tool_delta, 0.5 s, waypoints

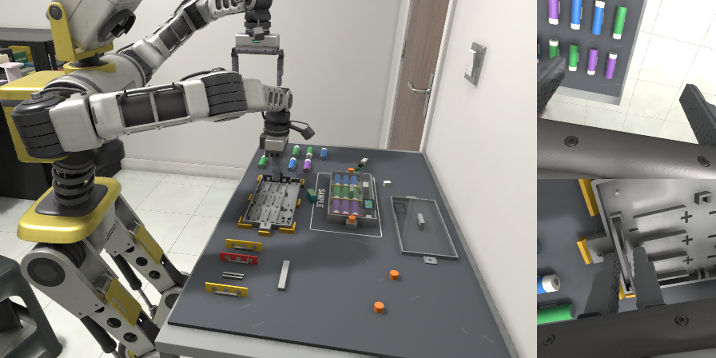R 28 479 969, 0 100 1, -17 1 -99, 15. L -27 252 1097, 0 100 0, -98 0 17, 110. Base. Camera 516, 1 45 89, 100 -1 0

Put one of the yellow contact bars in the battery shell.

R500504473500500500500 L500500500 B500500500
